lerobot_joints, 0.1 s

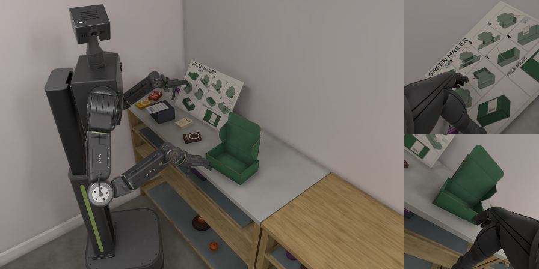R joints -15 38 0 131 30 -61 11, 419 -250 100, 17 5 -98, 95 25 17, 81, tips 13 -10 103, 18 89 104, 3 90 106, -10 90 102, -24 88 86. L joints -14 13 18 134 -1 -67 20, 430 374 142, 33 16 -93, -83 -41 -37, 81, tips 13 24 96, 18 -101 97, 3 -103 98, -11 -103 94, -24 -97 79. Torso joints 833. Base. Camera 250 -1267 1053, 15 79 -59, 98 -18 0
{"right_j1.pos": -15.5, "right_j2.pos": 37.5, "right_j3.pos": 0.1, "right_j4.pos": 131.1, "right_j5.pos": 29.8, "right_j6.pos": -61.2, "right_j7.pos": 10.8, "right_grip.pos": 100, "right_thumb_x.pos": 12.6, "right_thumb_y.pos": -10.4, "right_thumb_z.pos": 103.3, "right_index_x.pos": 18.0, "right_index_y.pos": 88.6, "right_index_z.pos": 104.4, "right_middle_x.pos": 3.1, "right_middle_y.pos": 89.5, "right_middle_z.pos": 105.6, "right_ring_x.pos": -10.3, "right_ring_y.pos": 90.2, "right_ring_z.pos": 101.9, "right_little_x.pos": -23.8, "right_little_y.pos": 88.1, "right_little_z.pos": 85.6, "left_j1.pos": -14.3, "left_j2.pos": 13.3, "left_j3.pos": 18.0, "left_j4.pos": 133.7, "left_j5.pos": -0.6, "left_j6.pos": -66.5, "left_j7.pos": 20.3, "left_grip.pos": 100, "left_thumb_x.pos": 12.6, "left_thumb_y.pos": 23.9, "left_thumb_z.pos": 95.6, "left_index_x.pos": 17.8, "left_index_y.pos": -101.1, "left_index_z.pos": 97.2, "left_middle_x.pos": 3.0, "left_middle_y.pos": -102.8, "left_middle_z.pos": 97.6, "left_ring_x.pos": -10.7, "left_ring_y.pos": -103.0, "left_ring_z.pos": 94.2, "left_little_x.pos": -23.6, "left_little_y.pos": -96.8, "left_little_z.pos": 79.0, "t1.pos": 833.2, "forward.pos": 0.0, "left.pos": 0.0, "turn_left.pos": 0.0}

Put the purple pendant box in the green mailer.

{"right_j1.pos": -15.5, "right_j2.pos": 37.5, "right_j3.pos": 0.1, "right_j4.pos": 131.1, "right_j5.pos": 29.8, "right_j6.pos": -61.2, "right_j7.pos": 10.8, "right_grip.pos": 100, "right_thumb_x.pos": 12.7, "right_thumb_y.pos": -10.3, "right_thumb_z.pos": 103.3, "right_index_x.pos": 18.8, "right_index_y.pos": 89.2, "right_index_z.pos": 104.5, "right_middle_x.pos": 3.0, "right_middle_y.pos": 89.5, "right_middle_z.pos": 105.7, "right_ring_x.pos": -10.3, "right_ring_y.pos": 90.1, "right_ring_z.pos": 101.9, "right_little_x.pos": -23.8, "right_little_y.pos": 88.3, "right_little_z.pos": 85.7, "left_j1.pos": -13.8, "left_j2.pos": 12.2, "left_j3.pos": 23.1, "left_j4.pos": 132.1, "left_j5.pos": -3.6, "left_j6.pos": -67.7, "left_j7.pos": 22.8, "left_grip.pos": 100, "left_thumb_x.pos": 12.6, "left_thumb_y.pos": 23.2, "left_thumb_z.pos": 94.8, "left_index_x.pos": 17.8, "left_index_y.pos": -99.9, "left_index_z.pos": 97.4, "left_middle_x.pos": 3.0, "left_middle_y.pos": -101.8, "left_middle_z.pos": 97.5, "left_ring_x.pos": -10.7, "left_ring_y.pos": -100.3, "left_ring_z.pos": 96.2, "left_little_x.pos": -23.6, "left_little_y.pos": -96.2, "left_little_z.pos": 79.6, "t1.pos": 833.2, "forward.pos": 0.0, "left.pos": -0.2, "turn_left.pos": 0.0}
